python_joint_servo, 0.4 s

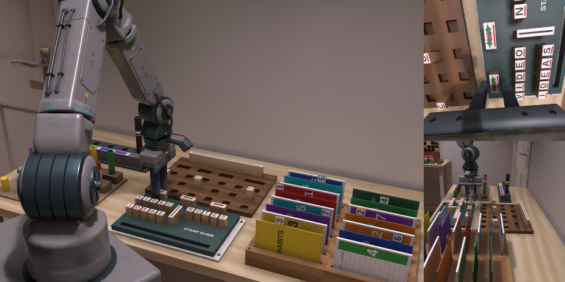R joints -46 40 -18 117 25 27 76, 442 235 862, 0 0 -100, -92 -39 0, 26. Torso joints 560. Base. Camera -271 -719 1532, 63 66 -41, 73 -69 1
arm.servo_j([-0.810, 0.692, -0.318, 2.034, 0.444, 0.479, 1.330])
arm.gripper.move(0.026)
torso.move(0.560)
base.move(0.000, 0.000, 0.000)

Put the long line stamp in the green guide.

arm.servo_j([-0.747, 0.774, -0.350, 1.793, 0.408, 0.645, 1.327])
